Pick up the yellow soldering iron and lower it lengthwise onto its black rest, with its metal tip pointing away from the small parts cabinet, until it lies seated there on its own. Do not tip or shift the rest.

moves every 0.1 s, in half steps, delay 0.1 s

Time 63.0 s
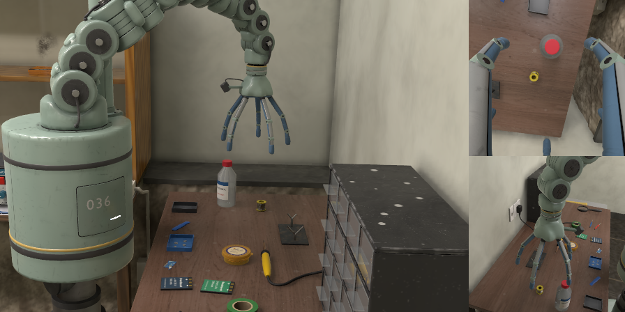C516 R516609673500600500571500570182t500400692i595469692m559581692r441581692l405469692e482503645

hold
Ri504499499l496499499
Ri515495493l485495493
Ri527491486l473491486
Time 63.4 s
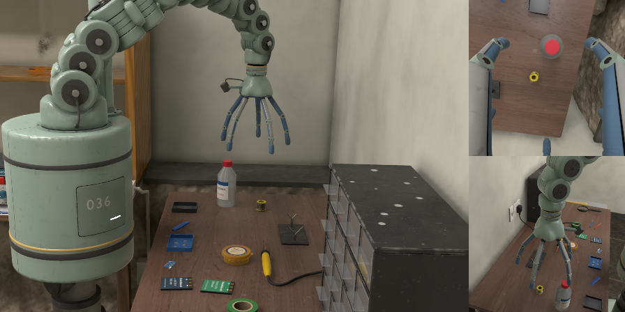C516 R516609673500600500571500570182t500400692i598468691m559581692r441581692l402468691e482503645

Ri530490483l470490483
Ri525492483l475492483
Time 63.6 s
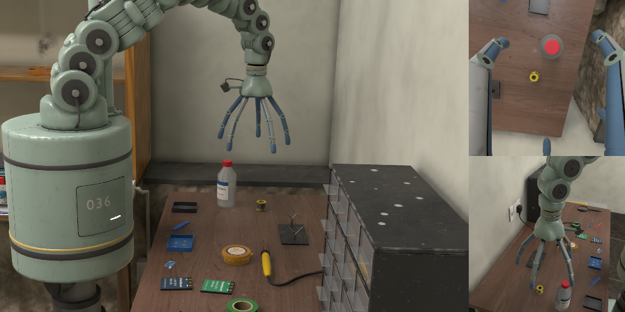C516 R516609673500600500571500570182t500400691i618462681m559581692r441581692l382462681e482503645

Ri515495488l485495488
Ri506498494l494498494
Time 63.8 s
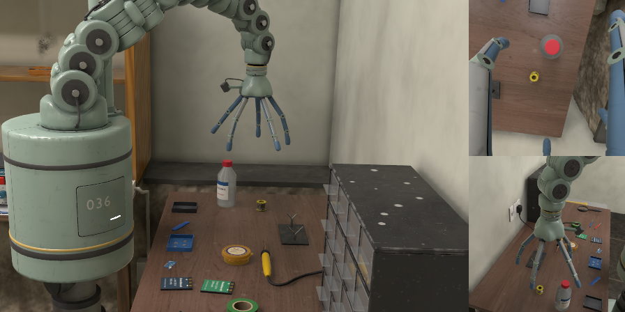C516 R516609673500600500571500570182t500400691i633457670m559581692r441581692l367457670e482503645

Ri505498495l495498495
Ri503499497l497499497
R501500492500504500500t500506500m497495500r503495500
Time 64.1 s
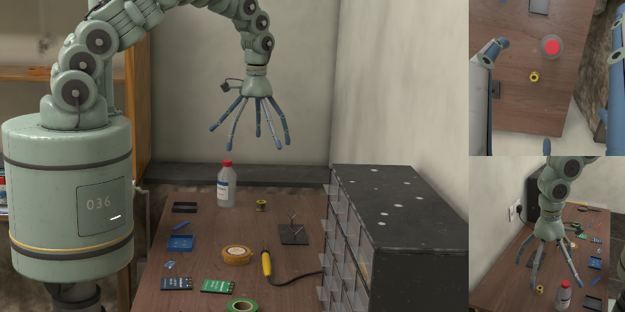C516 R516609673500600500571500570182t500400692i635456668m559581692r441581692l365456668e482503645

R502500478502508498500t500512500m493491500r507491500
R501500462502512496500t500511500m493491500r507491500
